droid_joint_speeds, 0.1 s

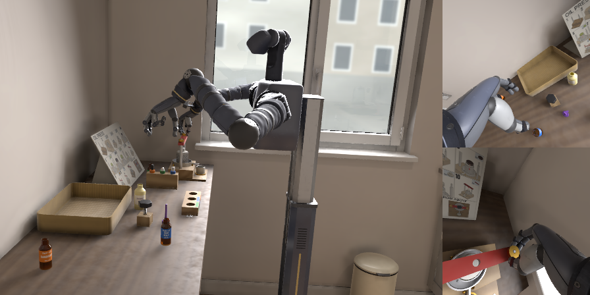R joints 82 96 -93 114 51 -64 72, 436 -540 215, 0 0 -100, 74 -68 0, 20, tips 14 29 124, 24 64 125, 6 63 125, -10 42 56, -22 42 51. L joints 67 69 -42 127 70 -94 49, 468 290 375, 0 0 -100, -100 0 0, 73, tips 15 -3 125, 24 -91 126, 7 -91 125, -10 -40 66, -22 -39 60. Torso joints 828. Base. Camera 298 1838 682, -3 -98 -22, -100 1 6

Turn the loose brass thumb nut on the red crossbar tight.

[-0.04, -0.38, 0.09, -0.13, -0.01, -0.97, 1.17, 0.95, 0.000, 0.000, 0.000, 0.000, 0.000, 0.000, 0.000, 0.000, 0.000, 0.000, 0.000, 0.000, 0.000, 0.000, 0.000, 0.01, -0.01, 0.00, 0.01, 0.00, -0.01, 0.01, 0.23, 0.000, 0.000, 0.000, 0.000, 0.000, 0.000, 0.000, 0.000, 0.000, 0.000, 0.000, 0.000, 0.000, 0.000, 0.000, 0.000, 0.000, 0.000, 0.00]
